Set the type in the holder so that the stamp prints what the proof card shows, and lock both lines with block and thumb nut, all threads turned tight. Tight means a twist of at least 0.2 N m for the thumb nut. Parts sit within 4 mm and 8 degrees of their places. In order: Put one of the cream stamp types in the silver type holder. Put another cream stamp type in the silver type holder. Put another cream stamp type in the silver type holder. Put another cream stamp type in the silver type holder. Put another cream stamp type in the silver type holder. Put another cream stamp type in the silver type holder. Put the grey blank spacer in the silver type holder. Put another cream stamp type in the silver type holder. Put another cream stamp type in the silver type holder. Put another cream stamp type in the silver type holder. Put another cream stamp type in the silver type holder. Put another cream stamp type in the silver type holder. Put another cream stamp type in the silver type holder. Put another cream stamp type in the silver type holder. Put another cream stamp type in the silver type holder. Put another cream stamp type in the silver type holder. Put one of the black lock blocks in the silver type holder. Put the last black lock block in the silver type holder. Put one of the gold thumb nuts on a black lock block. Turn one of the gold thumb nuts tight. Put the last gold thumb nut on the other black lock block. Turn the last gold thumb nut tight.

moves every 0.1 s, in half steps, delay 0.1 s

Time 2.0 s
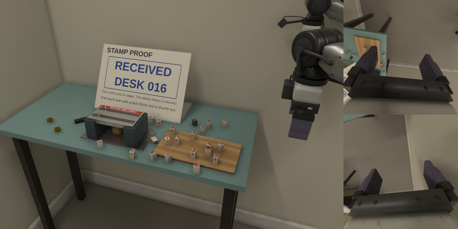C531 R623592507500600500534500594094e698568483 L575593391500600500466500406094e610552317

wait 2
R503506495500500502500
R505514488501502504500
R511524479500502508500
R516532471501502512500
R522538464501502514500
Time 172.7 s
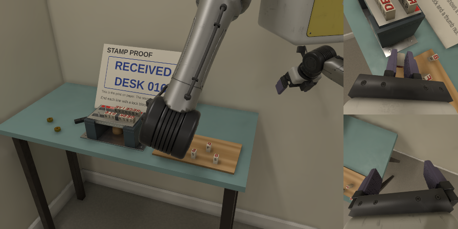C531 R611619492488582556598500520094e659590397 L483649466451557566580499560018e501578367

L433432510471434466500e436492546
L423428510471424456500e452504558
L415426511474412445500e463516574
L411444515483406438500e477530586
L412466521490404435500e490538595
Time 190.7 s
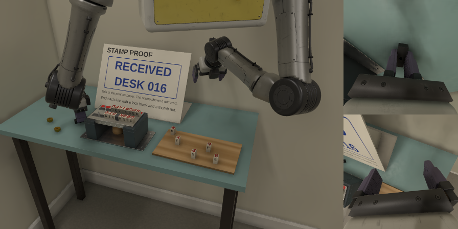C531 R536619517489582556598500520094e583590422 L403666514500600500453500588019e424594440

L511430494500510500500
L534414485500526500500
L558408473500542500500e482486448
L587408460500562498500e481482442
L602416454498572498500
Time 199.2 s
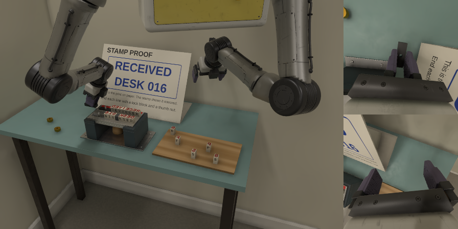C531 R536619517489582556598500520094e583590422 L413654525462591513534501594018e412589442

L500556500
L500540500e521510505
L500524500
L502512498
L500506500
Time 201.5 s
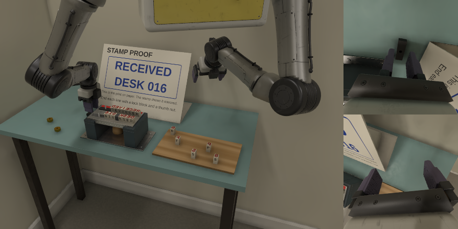C531 R536619517489582556598500520094e583590422 L412660525498600501534500594029e410587448

hold
hold
L500506498
L502514498498500500500
L502528498
L502534502
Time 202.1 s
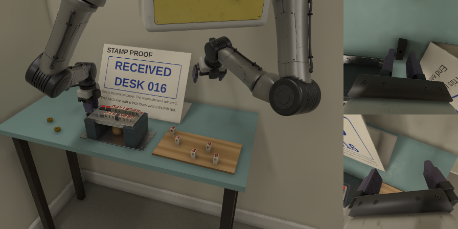C531 R536619517489582556598500520094e583590422 L412661525500600500534500594029e410587448

L502528500
L500514498500500500484
hold
hold
hold
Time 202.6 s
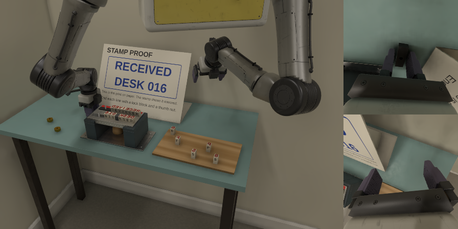C531 R536619517489582556598500520094e583590422 L413667525500600500534500594029e412588450

hold
L500500500
L500498500500500500493
L500488500500500500504
L500474500
L500448500e487494484
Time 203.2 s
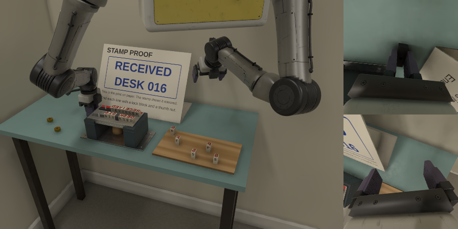C531 R536619517489582556598500520094e583590422 L413666525500600500534500594019e412588450

L502426498
L506410489
L512406472
L526408443500498500500
L540418417
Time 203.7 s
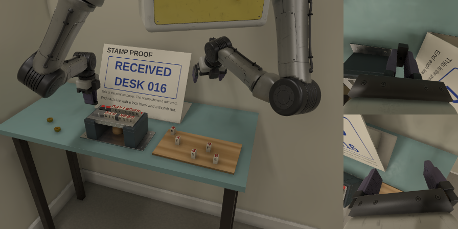C531 R536619517489582556598500520094e583590422 L414647523500600500534500594019e406584443

L549440397e484476409
L552464393e496476408
L550486393e502476411
L548500404
L533512428498498500500
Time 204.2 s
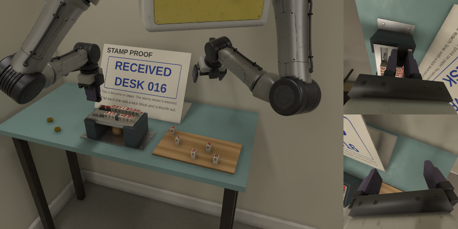C531 R536619517489582556598500520094e583590422 L426633499500600500533500594019e402578421

L523518454
L511514480
hold
hold
hold
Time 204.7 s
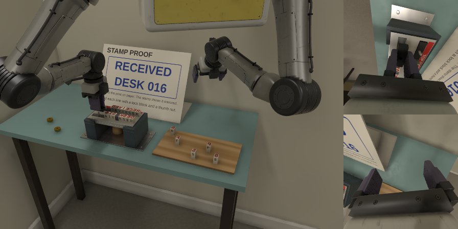C531 R536619517489582556598500520094e583590422 L431636487500600499532501595019e403576412

L500500500
L500504498
L500508498
L500512498
L500512500
L500512500
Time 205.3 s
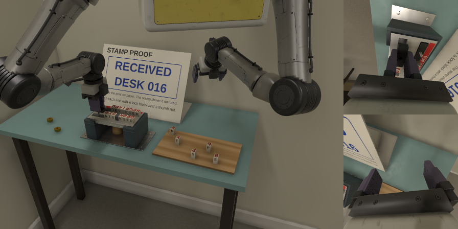C531 R536619517489582556598500520094e583590422 L431637487500600499532501595019e404576412

L500512500
L500512500
L500512500
L500512500
L500510500
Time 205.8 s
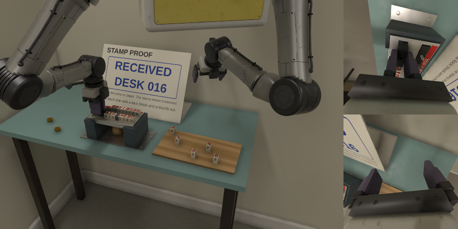C531 R536619517489582556598500520094e583590422 L431641487500600499532501595019e405577412

L500508500
L500506500
hold
hold
L500502500
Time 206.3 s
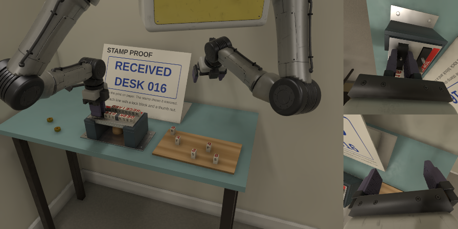C531 R536619517489582556598500520094e583590422 L431643487500600499532501595019e405577412

hold
L500504500
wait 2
L500502500
L500498502502500500500
hold
L500500500
L500502500e508504497
L500502500
